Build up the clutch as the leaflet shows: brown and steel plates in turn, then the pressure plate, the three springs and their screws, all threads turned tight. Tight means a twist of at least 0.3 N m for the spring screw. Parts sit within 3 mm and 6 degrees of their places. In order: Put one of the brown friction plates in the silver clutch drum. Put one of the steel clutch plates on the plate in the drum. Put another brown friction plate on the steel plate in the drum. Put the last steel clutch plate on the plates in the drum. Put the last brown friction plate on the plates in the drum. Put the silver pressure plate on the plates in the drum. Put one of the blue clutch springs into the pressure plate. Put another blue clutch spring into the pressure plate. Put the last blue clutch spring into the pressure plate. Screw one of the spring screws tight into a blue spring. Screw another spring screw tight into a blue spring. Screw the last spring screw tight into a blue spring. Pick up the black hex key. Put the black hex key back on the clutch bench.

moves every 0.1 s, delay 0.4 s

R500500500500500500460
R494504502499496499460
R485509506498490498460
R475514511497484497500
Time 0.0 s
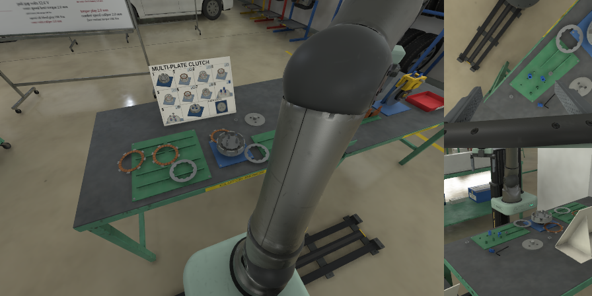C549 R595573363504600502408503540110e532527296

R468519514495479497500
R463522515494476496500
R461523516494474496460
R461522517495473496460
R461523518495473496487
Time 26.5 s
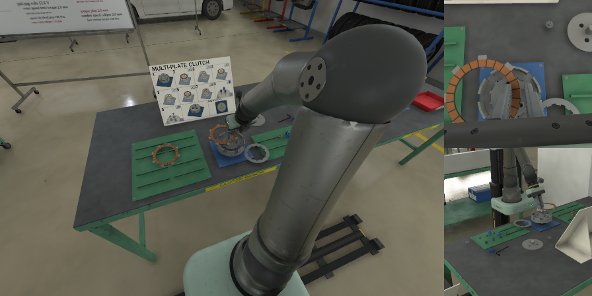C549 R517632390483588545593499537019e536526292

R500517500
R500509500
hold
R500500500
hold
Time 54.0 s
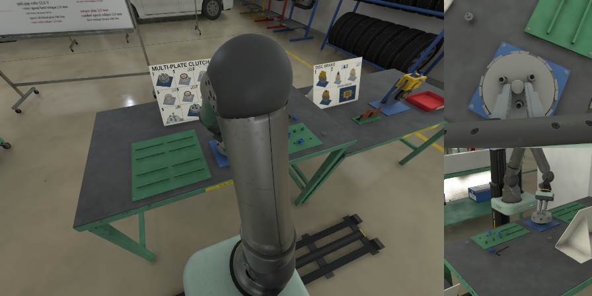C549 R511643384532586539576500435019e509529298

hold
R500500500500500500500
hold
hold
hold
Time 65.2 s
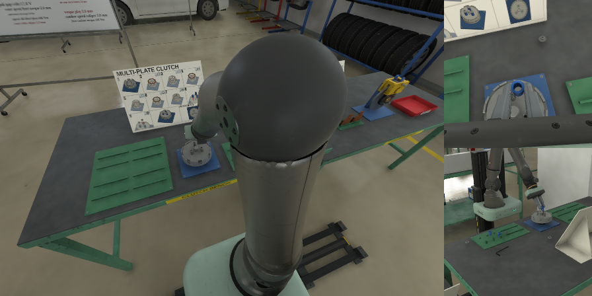C549 R475630379477575562596508525017e513524281

R500506499e498501504
R500501499e501500501
R500500500e501500500
hold
hold
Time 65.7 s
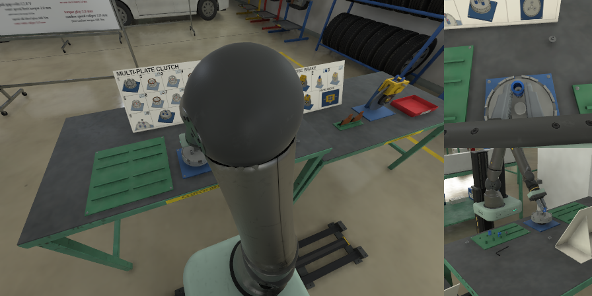C549 R471635377477574563594500534017e506526281

hold
R500501500
R500502500
R500504500
R500506500
R500511500
R500514500
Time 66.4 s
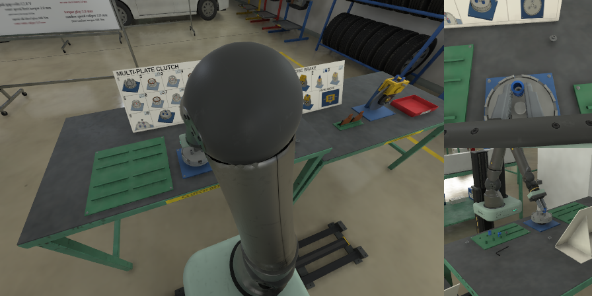C549 R471636377477574563594500534017e506526281

R500512500
R500507500
R500503500
hold
hold
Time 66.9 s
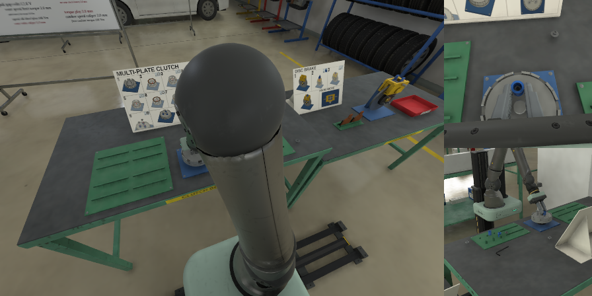C549 R471640377477574563594500534017e503527285

R500500500500500500511
hold
hold
hold
hold
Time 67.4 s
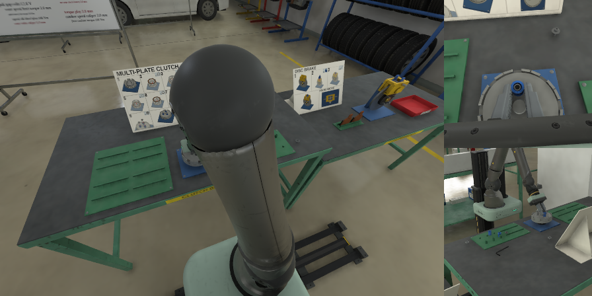C549 R471642377477574563594500534017e502528286

hold
R501488497
R504478495500501500500
R511479495499504500500
R517485497498506500500
R526490498498510500500
R536496500497515501500
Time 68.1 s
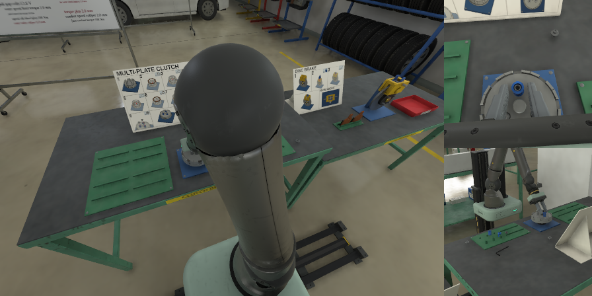C549 R472639376477574563594500534028e504527284

R541500502496517501500
R544501502496517501500
R543500501496517500500
R542500501496518500500
R542501501497517501500
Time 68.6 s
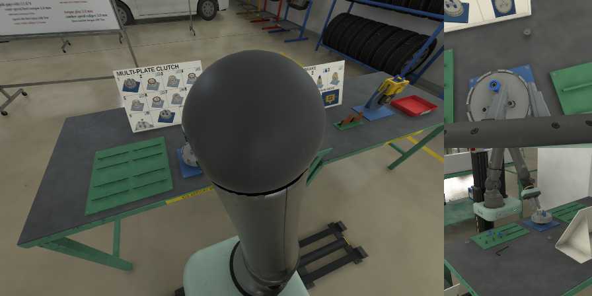C549 R486633375488577563599502515028e507525275

R543501501497517501500
R543501500496518500500e483505507
R542500500496517500500e482506510
R542500501496517501500e486506513
R542500500496517501500e488507516
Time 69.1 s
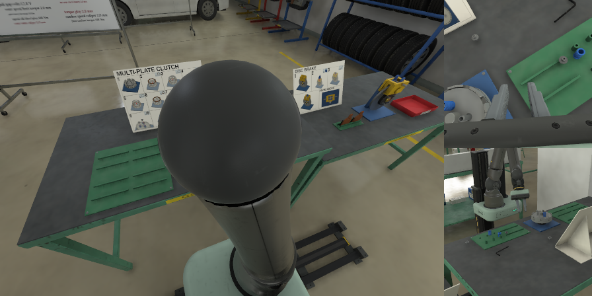C549 R509633376507581558598504483028e503526273

R541501500496517500500e488507519
R540501500496517500500
R538501499496516501500
R535500499497514501500
R528503501497511500500
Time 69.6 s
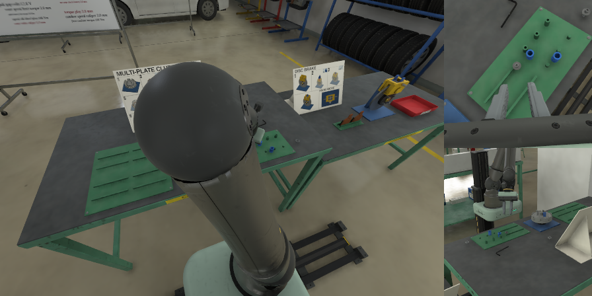C549 R533633376523586546587503451028e496529279

R521510503498507500500
R514514505499504500500
R509515505
R504511504
R502505501
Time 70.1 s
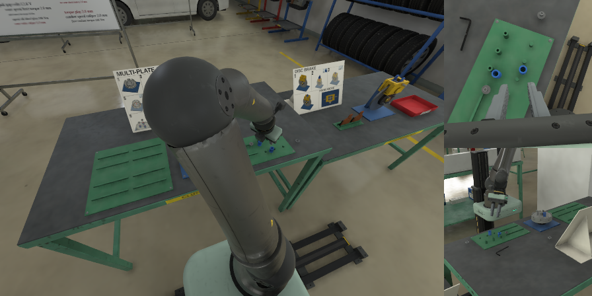C549 R551635376532589533572500430028e493532291

R500501500
hold
R500500500500500500508
R502507501
R506518504
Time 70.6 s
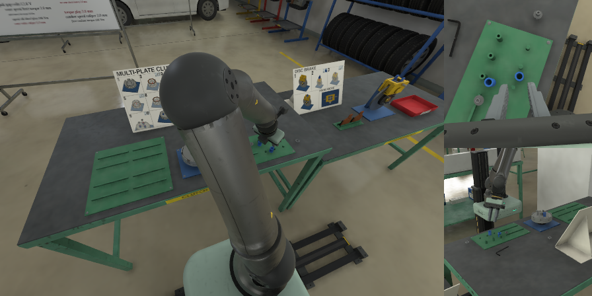C549 R555641378533589532570500429028e495534299

R510525506
R510526506
R508522506
R506518506
R504512504
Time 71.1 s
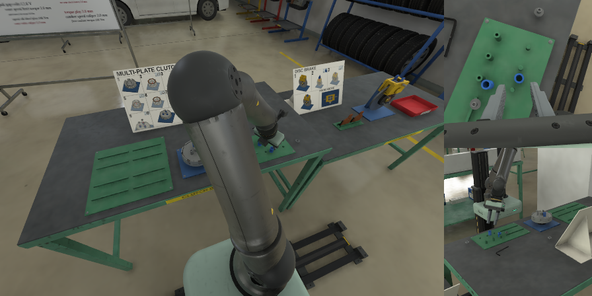C549 R557646379533589532570500429036e496535303

R502507502
R501503502
hold
R500500500
hold
